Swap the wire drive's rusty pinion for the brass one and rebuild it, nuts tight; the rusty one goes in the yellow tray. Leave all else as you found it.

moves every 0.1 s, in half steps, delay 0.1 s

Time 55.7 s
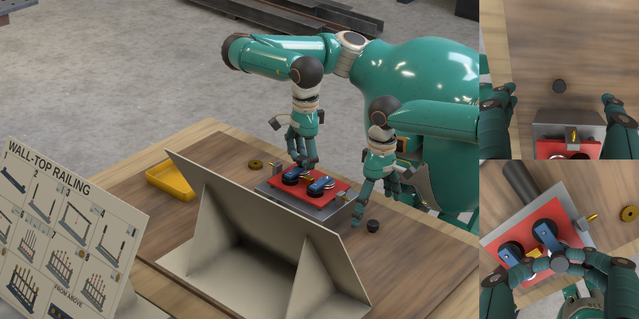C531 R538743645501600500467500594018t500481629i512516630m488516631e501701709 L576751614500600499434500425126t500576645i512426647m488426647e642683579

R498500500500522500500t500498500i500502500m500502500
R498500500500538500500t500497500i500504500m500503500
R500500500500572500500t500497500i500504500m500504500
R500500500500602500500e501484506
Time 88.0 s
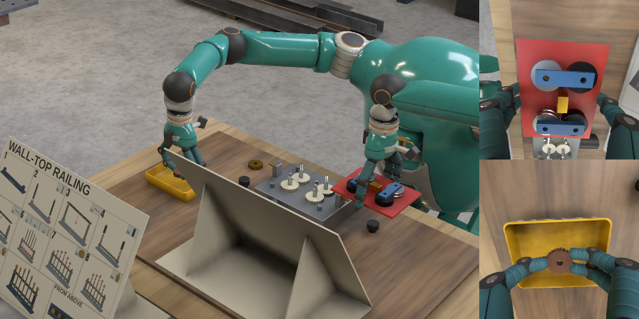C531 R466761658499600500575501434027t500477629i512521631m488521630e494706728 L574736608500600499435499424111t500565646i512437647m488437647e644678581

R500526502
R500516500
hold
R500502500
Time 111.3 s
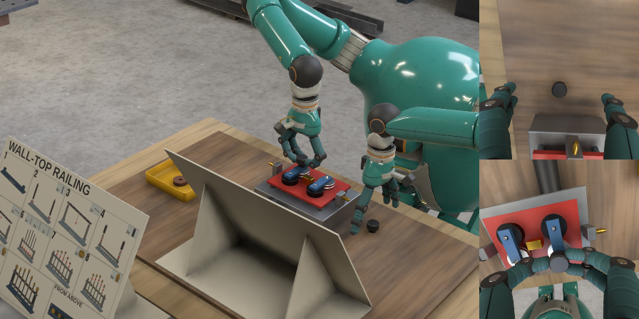C531 R538743645501600500435501576018t500480630i512516631m488515630e513669715 L576756614500600499435499424126t500575646i512426647m488426647e641685578

hold
R502498502500496500500i500494497m500496499
R502496502500490500500t500503499i500497499m500498500
R500496502500478500500t500499500i500501500m500501500
R500496502500462500500t500498500i500502500m500502500
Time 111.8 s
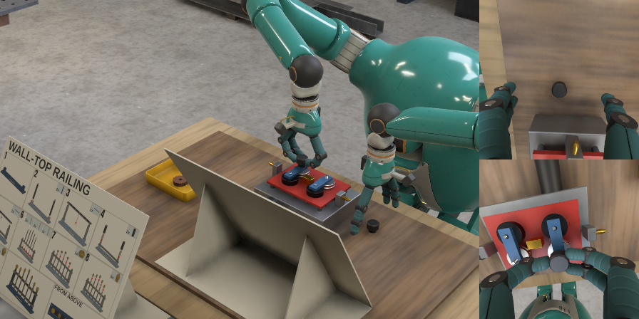C531 R538743645501600500432500574019t500480630i512516631m488515631e513669715 L576756614500600499435499424126t500575646i512426647m488426647e641685578

R500498500500428500500t500497499i500503499m500503499
R500500500498398500500t500497499i500503499m500504499e488520497
R498500498498386498500
R498500498500382500500t500499500i500502500m500503500
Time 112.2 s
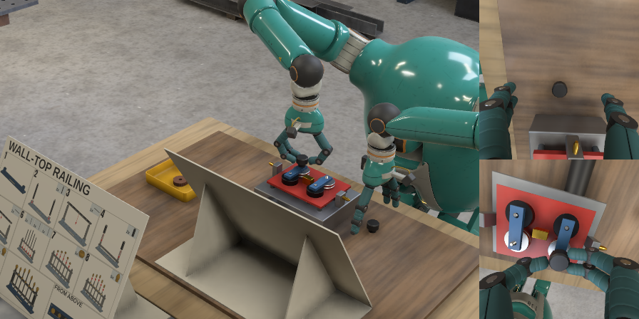C531 R538742645501600501405500531025t500477629i512520631m488518630e511672714 L576756614500600499435499424126t500575646i512426647m488426647e641685578

R500502500500382500500t500501500m500503500e488522495
R500502500498382500500
R500500500498382498500
R500500500500382498500e490522495
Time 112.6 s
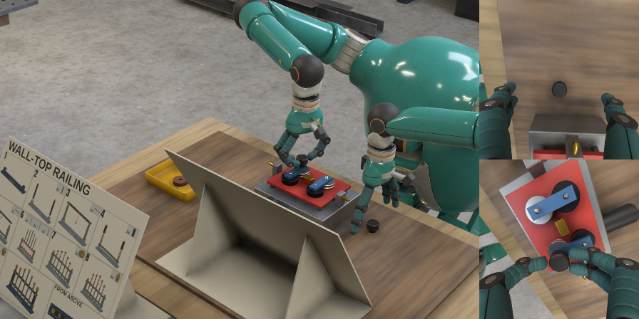C531 R538742645500600501417500445028t500476629i512521630m488521630e508678713 L576756614500600499435499424126t500575646i512426647m488426647e641685578

R498500498500380500500
R500500500500382500500e492520495
R500502500500382500500
R500500500500382500500e492520497
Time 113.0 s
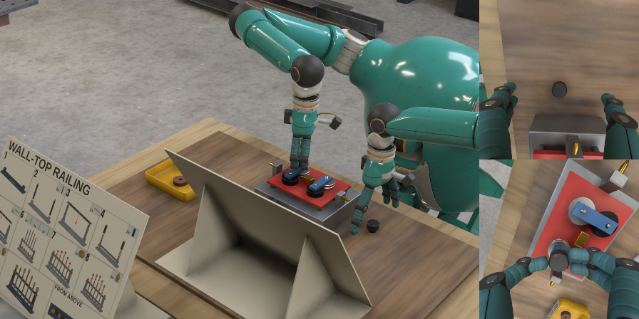C531 R538743645499600501491501400028t500477629i512521630m488522630e506683713 L576756614500600499435499424126t500575646i512426647m488426647e641685578

R500500500500382500500
R500500500500382498500e492518501
R500502500500382498500
R500500500500382500500
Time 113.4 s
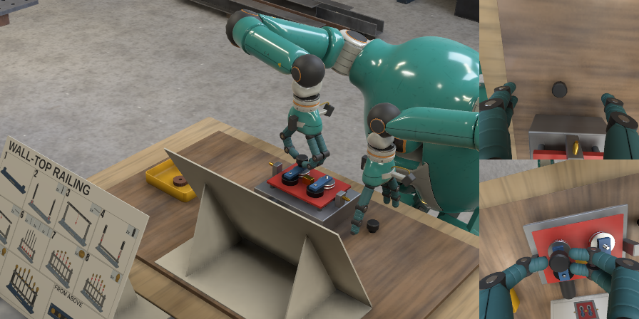C531 R538743645499600500573500431028t500477629i512521630m488522630e504688712 L576756614500600499435499424126t500575646i512426647m488426647e641685578

R500500500500382500500e494518497
R500500500500380500500
R500500500500382498500e496518496
R500502500500382498500
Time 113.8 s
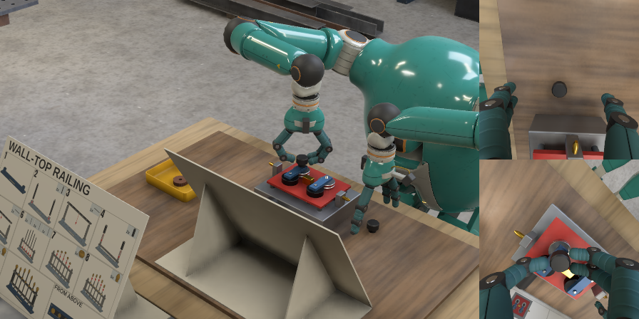C531 R538742645499600499599501514028t500477629i512521630m488522630e503692711 L576756614500600499435499424126t500575646i512426647m488426647e641684578

R500502500498380500500e496516498
R500500500498382500500
R500500500500382500500
R500502500500390500500e498514496
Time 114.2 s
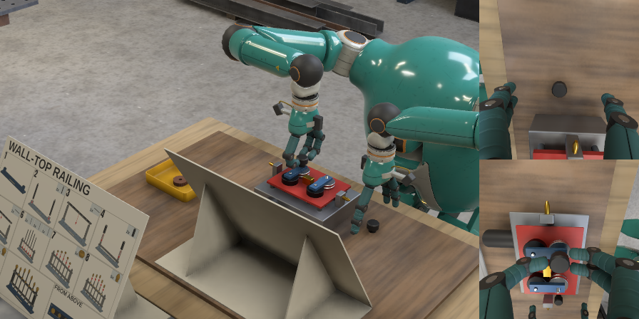C531 R538743645501600499550501586028t500477629i512521630m488522630e502696711 L576756614500600499435499424126t500575646i512426647m488426647e641684578

R500500498500432500500
hold
R500500500
R500500500500500500500
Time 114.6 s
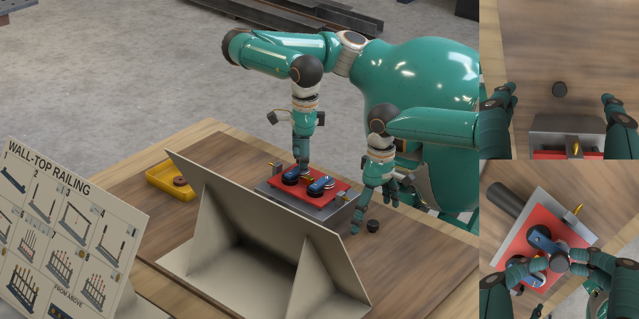C531 R538743645501600500500500600028t500477629i512521630m488522630e502698710 L576756614500600499435499424126t500575646i512426647m488426647e641685578

hold
R500500500t500505500i500496500m500496500
Rt500506500i500495500
R500500500500502500500i500495500m500495500
R500500500500506500500t500499500i500495500m500495500
R500500502500508500500i500499500m500500501
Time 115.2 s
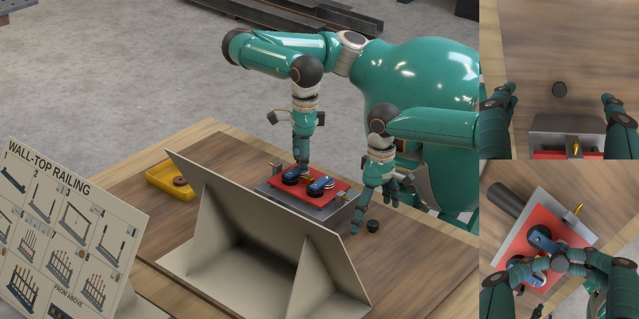C531 R538743644501600500501500600020t500480630i512517631m488518630e502698710 L576756614500600499435499424126t500575646i512426647m488426647e641685578

R500500502500520500500t500502498i500498499m500499499
R500500500500536500500t500506497i500497498m500497498
R500500500500570500500t500509496i500495497m500495497
R500500500500602500500t500507497e501482508
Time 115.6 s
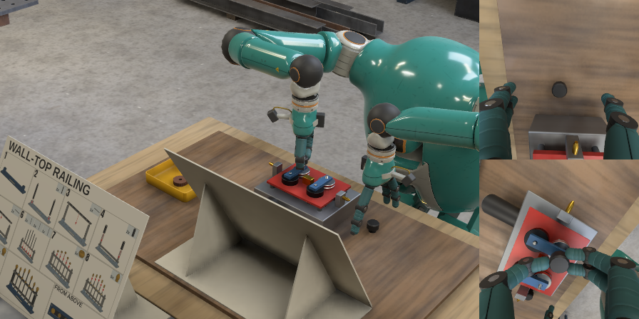C531 R538743645501600500523500597020t500480629i512516630m488517630e502698710 L576756614500600499435499424126t500575646i512426647m488426647e641685578

R500500500500616502500t500508497i500494498m500494498
R500500500500618502500
R500500500500618500500e504482504
R500500500500618500500i500494497
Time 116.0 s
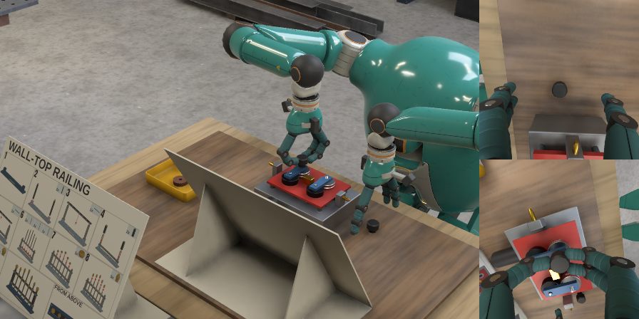C531 R538743645500600499589501545019t500481629i512516631m488518630e502694711 L576756614500600499435499424126t500575646i512426647m488426647e641685578

R500500500500620500500
R500500500500620500500e506478505
R500500500502620500500
R500500498502618500500
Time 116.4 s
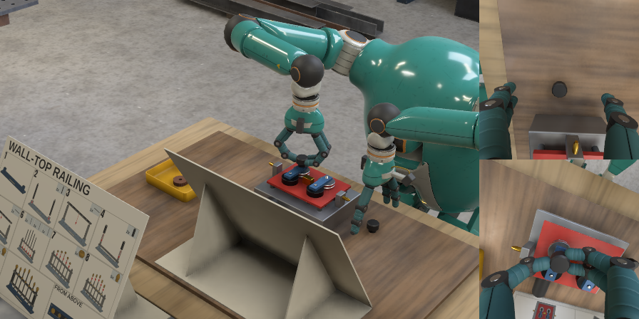C531 R538743645499600499591500458018t500481629i512516631m488517630e503690712 L576756614500600499435499424126t500575646i512426647m488426647e641685578

R500500498500616502500e508478503
R500500498500618502500
R500500498500620500500e510476501
R498500498500620500500
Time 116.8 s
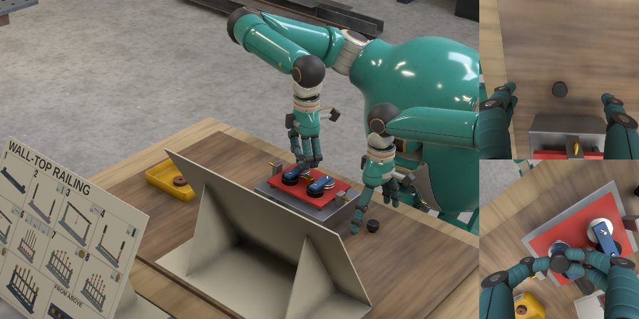C531 R538743645499600500524500403018t500481629i512516630m488517630e505686712 L576756614500600499435499424126t500575646i512426647m488426647e641685578

R498500498500618500500
R498500498500618500500e510478503
R498500500502618500500
R498500500502618500500
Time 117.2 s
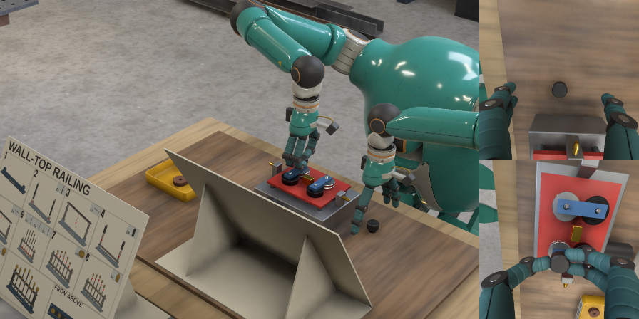C531 R538743645500600500448500414018t500481629i512516630m488517630e507681713 L576756614500600499435499424126t500575646i512426647m488426647e641685578

R498500500500620500500e512474505
R498500500500620502500
R498500500502618500500
R498500502502618500500e516474505
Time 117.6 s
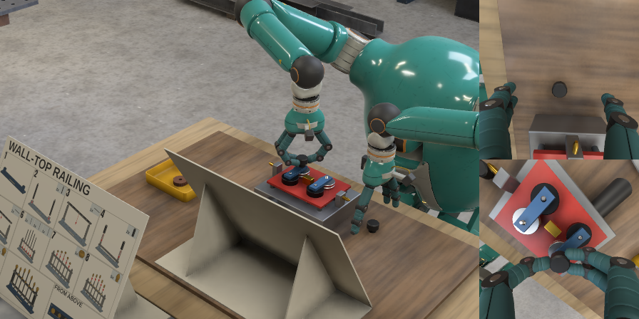C531 R538743645500600501400500498018t500481629i512516630m488517630e509676714 L576756614500600499435499424126t500575646i512426647m488426647e641684578

R498500502502620500500
R498500502500612502500
R498500502500568500500
R500500502500524500500
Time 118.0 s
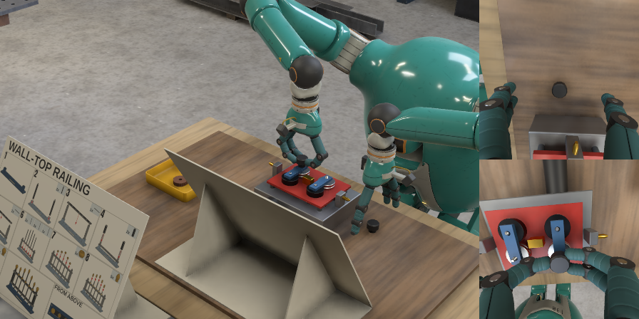C531 R538743644501600500431501573018t500481629i512516630m488517630e512671714 L576756614500600499435499424126t500575646i512426647m488426647e641685578

hold
hold
R500500502500494500500t500505498i500495498m500496498
R498500502500488500500t500502499i500498499m500498499
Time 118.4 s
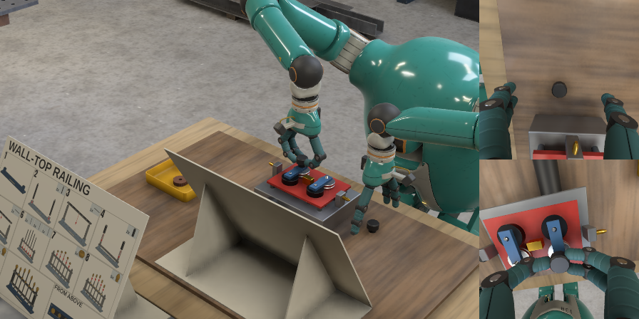C531 R538743644501600500435501576018t500481629i512516630m488517630e513670714 L576756614500600499435499424126t500575646i512426647m488426647e641685578

R498500502500478500500t500499500i500501500m500501500e498502500
R500500502500462500500t500498500i500502500m500502500
R500502502500428500500t500497500i500504500m500504500
R500502502500398500500m500504500e486522497
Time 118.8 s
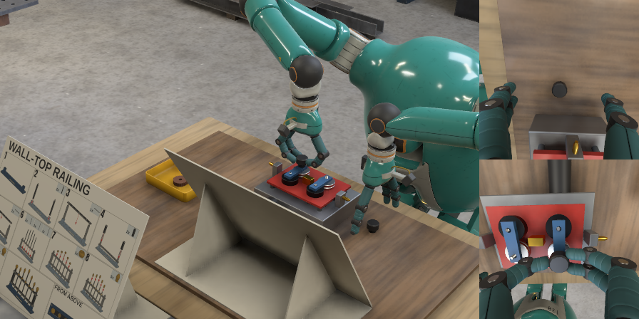C531 R538743645501600500419500558022t500478630i512517631m488518631e512671714 L576756614500600499435499424126t500575646i512426647m488426647e641685578

R500500500500384498500t500498500
R500500500500382498500e488522497
R500500500498382500500t500500499i500502500
R500498498498382500500t500501500
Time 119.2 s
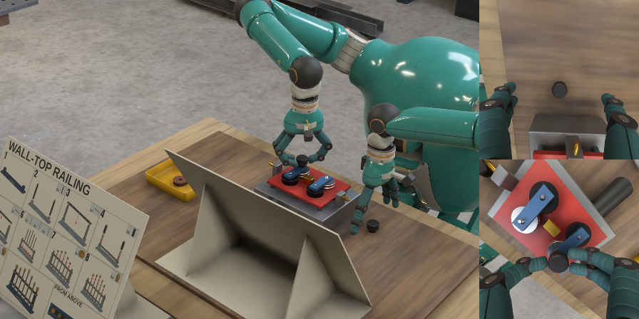C531 R538743645500600501403500475027t500476630i512520631m488521631e509676714 L576756614500600499435500424126t500575646i512426647m488426647e641685578

R500500500500382500500e491522493
R500502500500380500500
R500500500500380498500e490520499
R500500500500382498500
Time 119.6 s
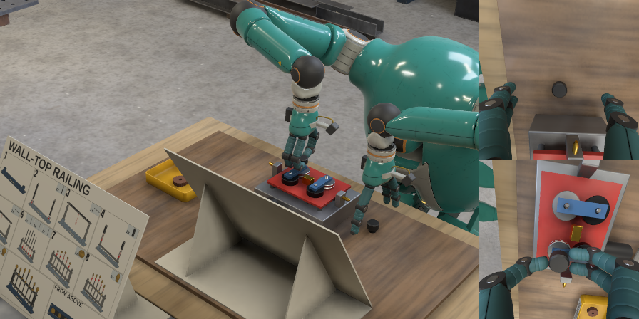C531 R538743645499600501459500409027t500477629i512521631m488521631e506681713 L576756614500600499435499424126t500575646i512426647m488426647e641685578

R500500498500382500500
R500502500500384500500e492520497
R500500500500382500500
R500500500500382500500e494516499
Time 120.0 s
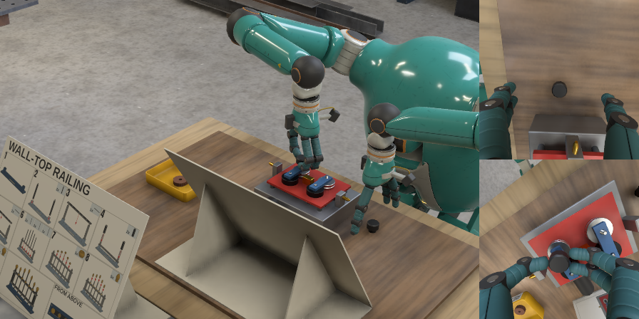C531 R538743645499600500546501411027t500477629i512522631m488521631e505686712 L576756614500600499435499424126t500575646i512426647m488426647e641685578

R500500500500382498500
R500500500500382498500
R500500500500382500500e494518497
R500500500500382500500
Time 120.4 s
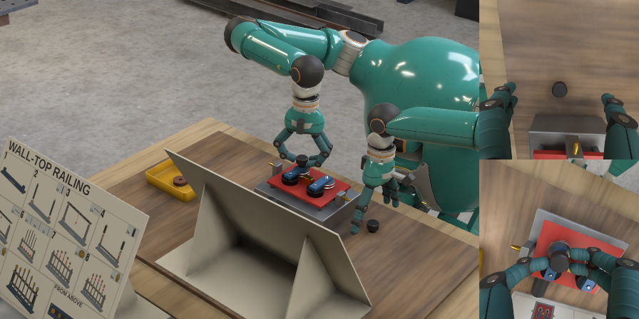C531 R538743645500600500598500481027t500477629i512522631m488521631e503691711 L576756614500600499435499424126t500575646i512426647m488426647e641685578

R500500500500382500500e496514498
R500502500500382500500
R500500500500382498500
R500500500500382498500e499516494
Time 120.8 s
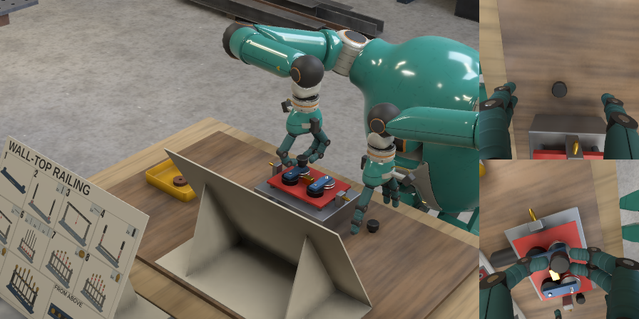C531 R538743645500600499583501556027t500477629i512522631m488521631e502694711 L576756614500600499435499424126t500575646i512426647m488426647e641684578

R500500500498382500500
R500498500498390500500
R500500500500432500500
R500502500500476500500
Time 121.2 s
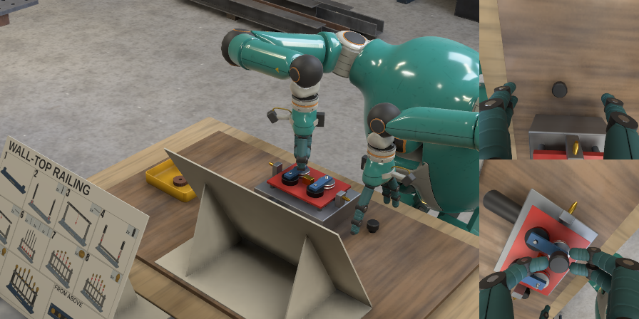C531 R538743645501600499505501600027t500477629i512522631m488521631e501699710 L576756614500600499435499424126t500575646i512426647m488426647e641685578

R500500500
hold
Rt500504500i500496500m500496500
Rt500505500i500495500m500495500
R500500500500502500500t500501500i500495500m500495500
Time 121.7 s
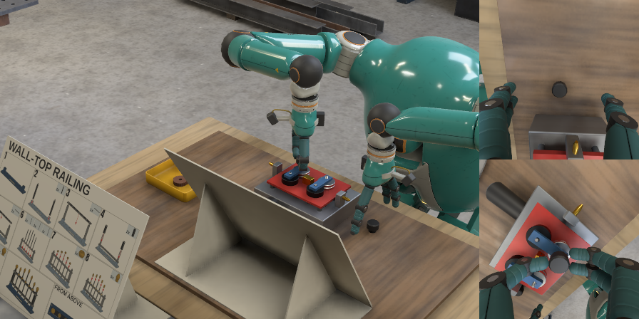C531 R538743645501600499500501600026t500478630i512521631m488521631e501700710 L576756614500600499435499424126t500575646i512426647m488426647e641685578

R500500500500504500500t500499500i500495500m500495500e502492500
R500500502500508500500t500500499i500500499m500499499
R500500500500520500500t500504498i500498499m500498499
R500502498500538500500t500508496i500497497m500496497
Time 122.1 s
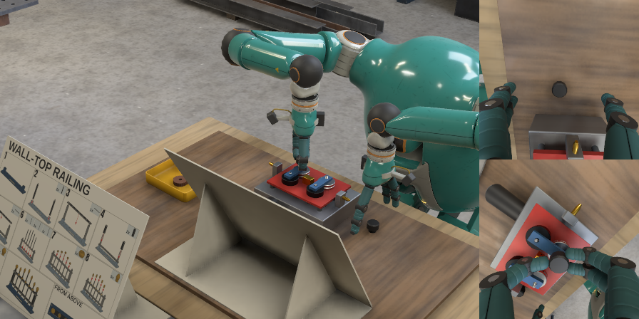C531 R538743645501600499503501600022t500478630i512516631m488517631e501698710 L576756614500600499435499424126t500575646i512426647m488426647e641684579

R500500500500570500500t500509496i500495498m500494497
R500500500500602500500t500507497e504480504
R500500500500616500500t500508497i500494498m500493497
R502498500500618500500t500507497
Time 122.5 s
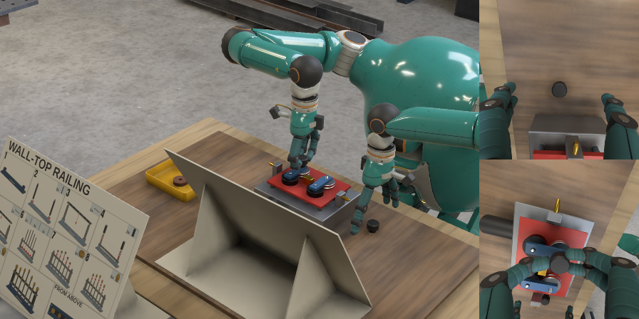C531 R538743645501600499542501591020t500480629i512516630m488517630e502696710 L576756614500600499435499424126t500575646i512426647m488426647e641685578

R502500500502618500500
R502500500502618500500e506478503
R500500498500618502500
R500500498500618502500
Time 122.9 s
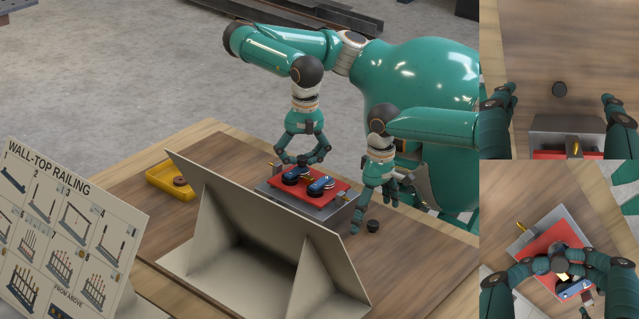C531 R538743645500600499599500513019t500480629i512516630m488517630e502693711 L576756614500600499435499424126t500575646i512426647m488426647e641685578

R500500498500618500500e506478505
R500500498500620500500
R498500498500620500500
R498500498500618500500e508478503
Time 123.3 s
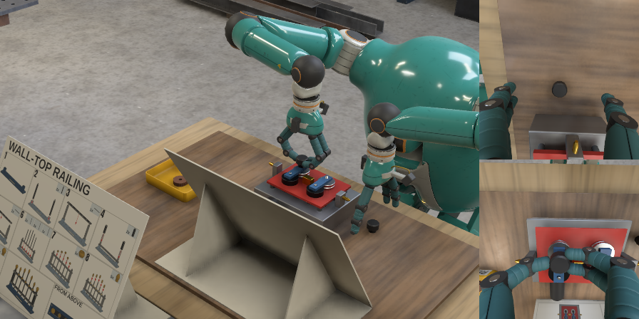C531 R538743645499600500572500431019t500480629i512516630m488517630e504688712 L576756614500600499435499424126t500575646i512426647m488426647e641684578

R498500498502618500500
R498500498502618500500
R498500498500618502500e510478503
R496500500500620502500
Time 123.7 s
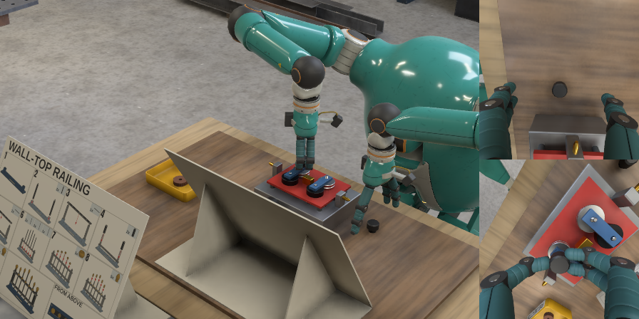C531 R538743645500600501491501400019t500480629i512516630m488517630e505684712 L576756614500600499435499424126t500575646i512426647m488426647e641684578

R496500500500620500500e510476505
R496500500502618500500
R498500500502618500500
R498500502500620500500e514474505
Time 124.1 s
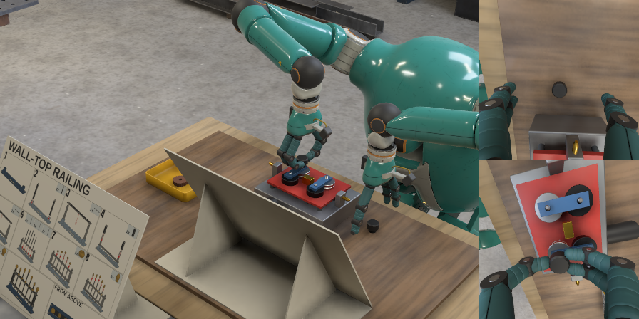C531 R538743645500600501423500436019t500480629i512516630m488517630e508679713 L576756614500600499435499424126t500575646i512426647m488426647e641684578

R498500502500618500500
R498500502502618500500
R498500502502618500500e516472503
R500500502502610502500
